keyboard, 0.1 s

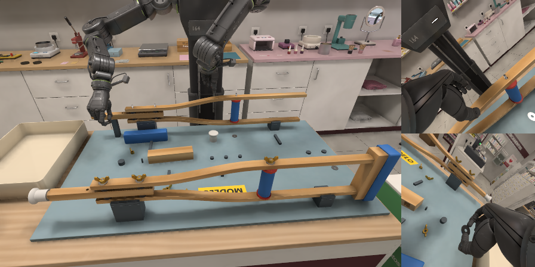R -335 402 675, 0 100 -1, -3 -1 -100, 8, tips 15 24 91, 15 52 92, 5 37 55, -8 33 50, -18 33 45. L 49 333 821, 9 99 9, -2 9 -100, 40, tips 12 -13 104, 17 -66 106, 3 -66 106, -11 -67 102, -23 -68 92. Base. Camera 551, -1 55 83, 100 1 0

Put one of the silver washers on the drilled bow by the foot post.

R> d9 r1 w20 q3 x8
